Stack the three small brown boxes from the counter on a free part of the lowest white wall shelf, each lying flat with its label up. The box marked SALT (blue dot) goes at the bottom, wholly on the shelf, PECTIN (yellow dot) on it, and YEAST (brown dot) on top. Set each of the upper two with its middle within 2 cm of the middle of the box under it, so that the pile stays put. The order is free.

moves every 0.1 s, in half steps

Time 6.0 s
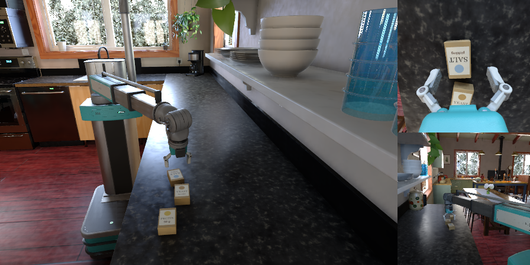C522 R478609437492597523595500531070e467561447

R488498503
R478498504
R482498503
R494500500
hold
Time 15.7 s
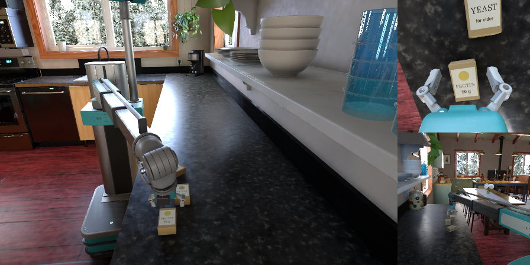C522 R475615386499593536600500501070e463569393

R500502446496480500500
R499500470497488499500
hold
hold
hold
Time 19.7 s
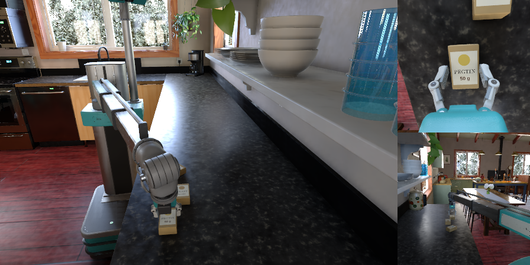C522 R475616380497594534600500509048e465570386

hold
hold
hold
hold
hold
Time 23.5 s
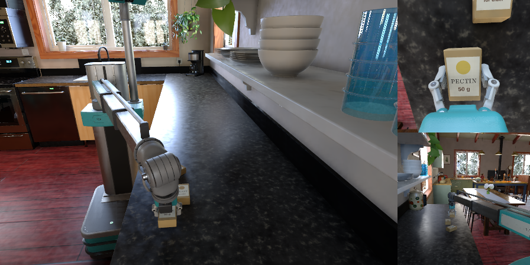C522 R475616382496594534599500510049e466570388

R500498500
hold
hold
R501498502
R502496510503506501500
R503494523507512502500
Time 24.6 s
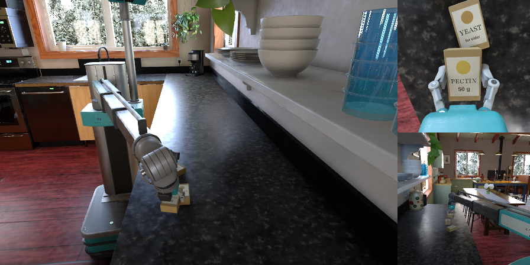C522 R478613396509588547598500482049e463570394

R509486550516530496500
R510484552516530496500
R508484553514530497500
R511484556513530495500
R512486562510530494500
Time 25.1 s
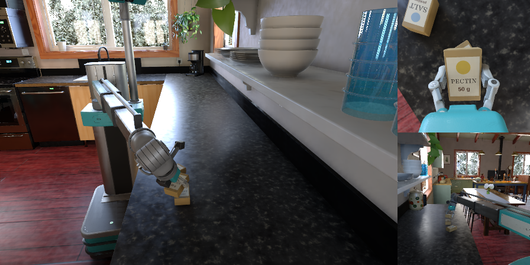C522 R481609410527580553589500454049e457570405

R512488573509530494500
R515492580505530496500
R515496582504528499500
R513498577502526499500
R511500565500522500500
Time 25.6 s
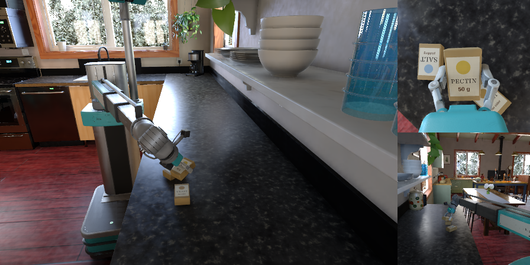C522 R485608432542578547574500432049e452570429

R508500553500516500500
R505500528500508500500
R501500508
hold
hold
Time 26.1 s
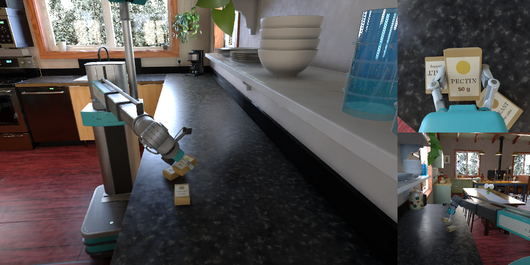C522 R486608437545578544570500428049e451570438

R486500514498500501500
R472504528496500501500
R459506542494500502500
R453510549494500507500
R463518536488500513500
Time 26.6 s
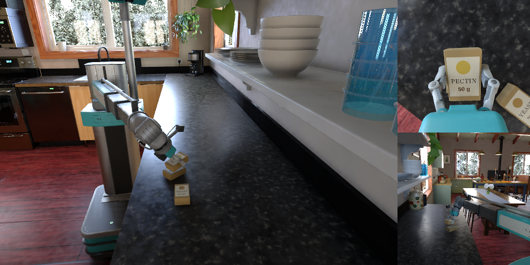C522 R476610447542582540570500428049e444570447

R480522519481500518500
R493524505480500521500
R498518501483500517500
R499512498486500514500
R497510499487500511500
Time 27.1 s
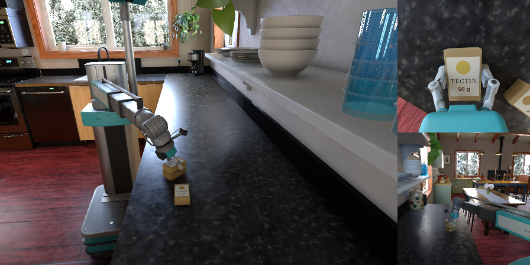C522 R475615448528592527570500428049e447570456

R500508500490500508500
R501504502496500506500
R500502500
hold
R500500500498500501500
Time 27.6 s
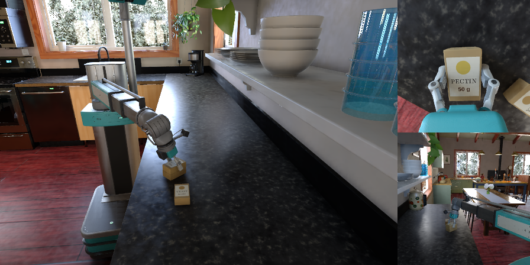C522 R475616448524594523570500428049e449570457

hold
R500500500500500500500
R500500500500500500521
hold
hold
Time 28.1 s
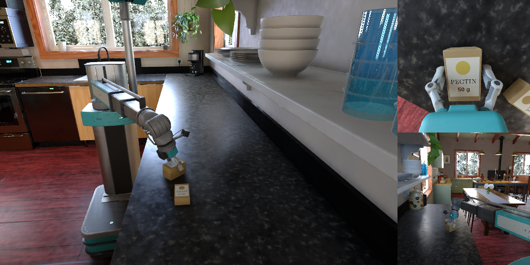C522 R475616448524594523570499428058e449570458

R498500501
hold
hold
R500500500502500499500
R500496500507500495500
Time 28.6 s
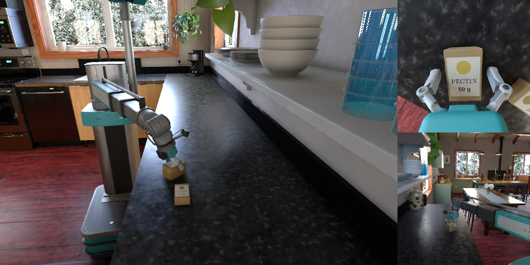C522 R475616448525594524570500428070e449570458

R500490500512500491500
R501484502516500485500
R503478501520500479500
R502472499522500479500
R501470497522498479500
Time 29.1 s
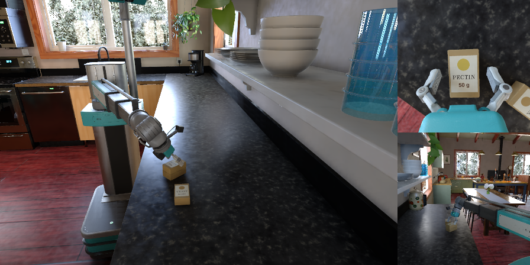C522 R475611448539583539570501428070e444570451

R506474487520490481500
R507480474514480486500
R511494461503472497500
R511504457495468504500
R511510457491468506500
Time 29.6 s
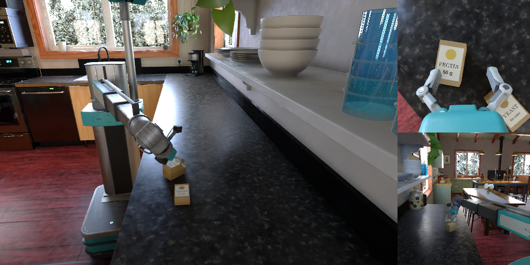C522 R477608439533579552584500446070e448570437

R508512456491468506500
R508510456489468504500
R510512455489468504500
R510510455489468504500
R510510455489468504500
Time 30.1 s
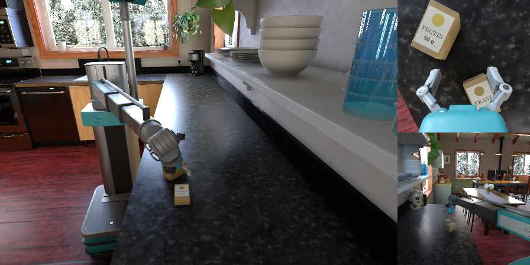C522 R480611426513585551597500475070e460570424

R510510455490468502500
R511510457489470500500
R510508460489472500500
R509506462490474502500
R506506467492476501500
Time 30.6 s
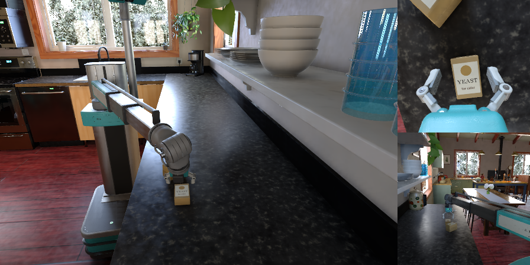C522 R482614415499589545600500502070e469570415

R505504474493482498500
R503502486496490500500
hold
hold
hold
hold
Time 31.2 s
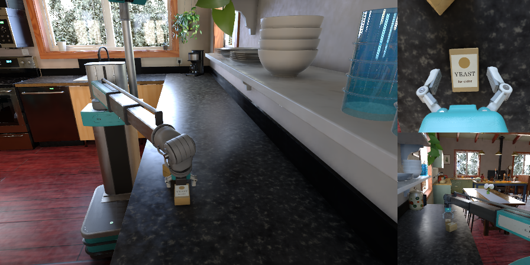C522 R483614412496590542600500509070e472570413

R500510500e500510500
R500526500e500526500
R500538500e500538500
R500536500e500536500
R500522500e500524500
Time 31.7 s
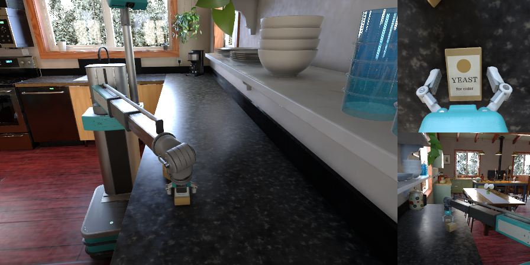C522 R483622412496590542600500509070e472577413

hold
hold
hold
hold
R500500500500500500480
hold
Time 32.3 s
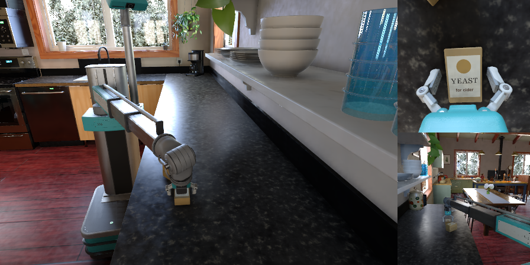C522 R483622412496590542600500509070e472578413

hold
hold
hold
hold
hold
hold
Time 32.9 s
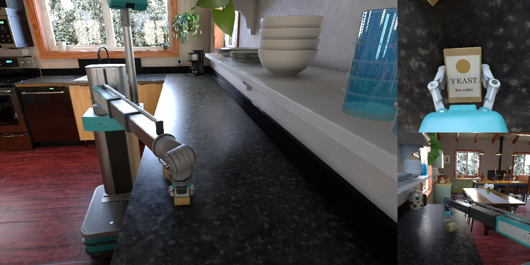C522 R483622412496590542600500509050e472578413

R498500501500500500493
hold
R500500500
hold
hold
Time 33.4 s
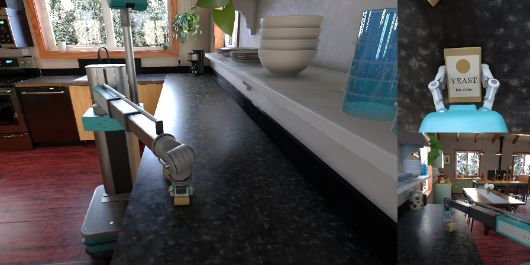C522 R483622412496591542600500509049e472578413

R500500500500500500505
hold
hold
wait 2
R501496502
R501484502e500484500
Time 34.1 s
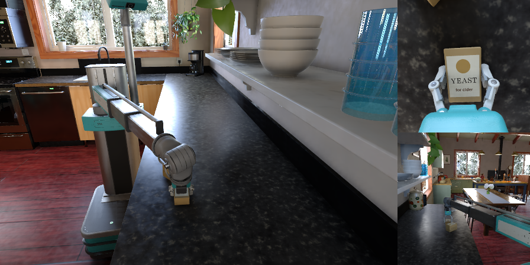C522 R483622412496590542600500509049e472578413

R500466500e500468500
R500454500e501458497
R500450500e501456497
R500454500e500456500
R500468500e500468500
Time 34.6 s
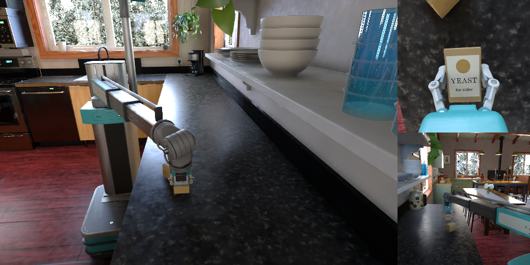C522 R483610412496590542600500509049e472567413

R500486500e500488500
hold
hold
hold
R499500503
R500498506504506500500
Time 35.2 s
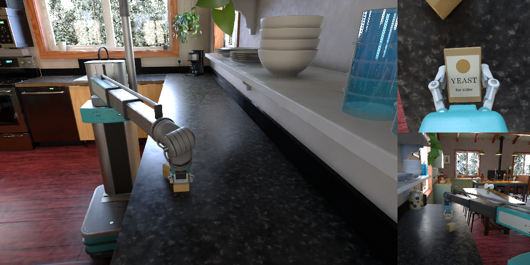C522 R483609412496590542600500509049e472565413

R500494511506514500500
R500492517509522501500
R503488523513528499500
R503488525514530499500
R503488525514532499500
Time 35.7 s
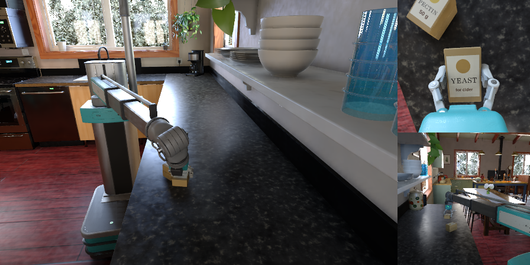C522 R484607418508585552599500484049e468565414

R502486527516532496500
R502484527516532496500
R502484527513534495500
R503484529511534496500
R503486533511534496500
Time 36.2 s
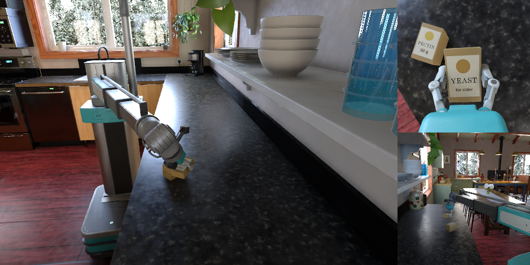C522 R484603426529578556589500454049e459565420

R504490537509534494500
R505494539505532496500
R505498539502530499500
R503500535500526500500
R501500530499520498500
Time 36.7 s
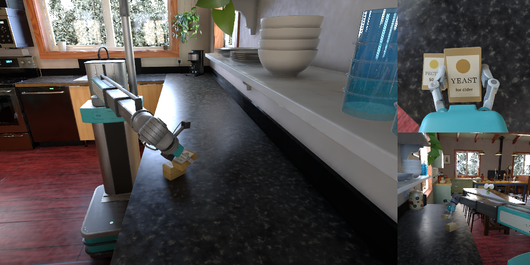C522 R486602436546575548572500431049e451565433

R500500517500512500500
hold
hold
hold
R488502513498500501500
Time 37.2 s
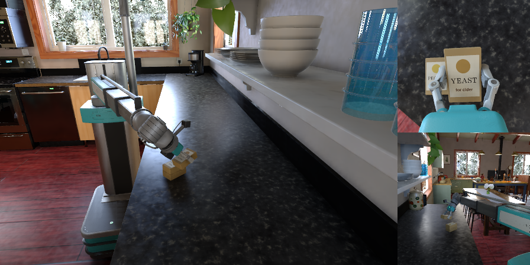C522 R486602437547575546570500428049e450565437

R476504527
R462504539496502501500
R456508546493502505500
R463514538489502511500
R475520525485500517500
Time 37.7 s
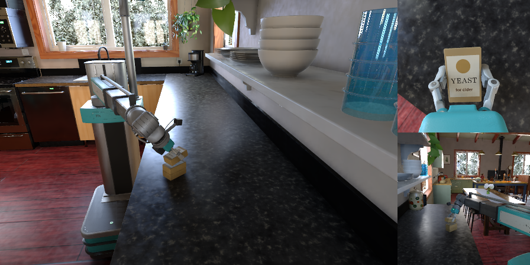C522 R476605448543581540569499427049e442565449

R488522509484500519500
R496518501485500517500
R500516500488500513500
R500512500491500510500
R500508500492500507500
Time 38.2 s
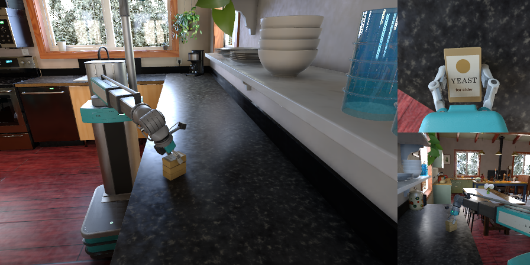C522 R475609448532590530569500427049e446565455

R500504500495500504500
hold
hold
hold
hold
hold
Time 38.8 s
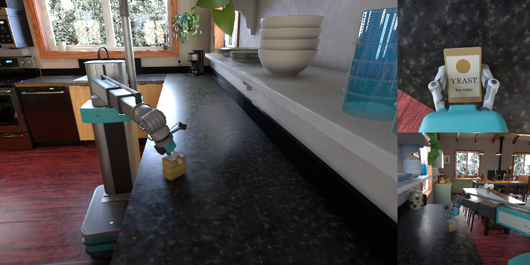C522 R475609448531591529569500427049e446565455

hold
R500500500500500500521
hold
hold
hold
hold
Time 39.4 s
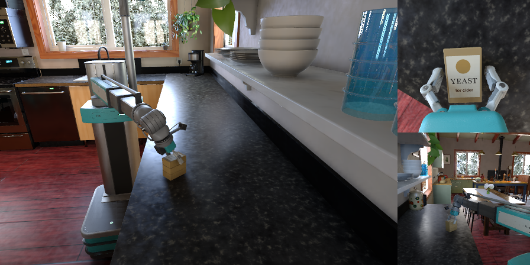C522 R475609448531591529569500427068e446565455

hold
R499498498502500499500
R496494495507500495500
R490488491511500489500
R484480487515500483500
